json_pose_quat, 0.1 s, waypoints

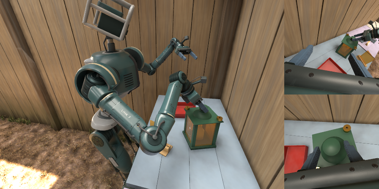R 497 -22 231, 61 22 -76, 33 -95 -1, 64. L 439 374 386, 58 -69 -44, -73 -67 9, 97. Base. Camera 385 -665 614, -27 85 -45, 96 27 -6
{"right": {"position": [0.497, -0.022, 0.231], "rotation": [0.062, -0.927, -0.153, -0.338], "gripper": 0.064}, "left": {"position": [0.439, 0.374, 0.386], "rotation": [0.247, 0.787, -0.320, 0.466], "gripper": 0.097}, "base": [0.000, 0.000, 0.000]}

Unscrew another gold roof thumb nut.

{"right": {"position": [0.480, -0.033, 0.265], "rotation": [0.087, -0.947, -0.053, -0.304], "gripper": 0.044}, "left": {"position": [0.446, 0.319, 0.374], "rotation": [0.210, 0.762, -0.448, 0.418], "gripper": 0.052}}
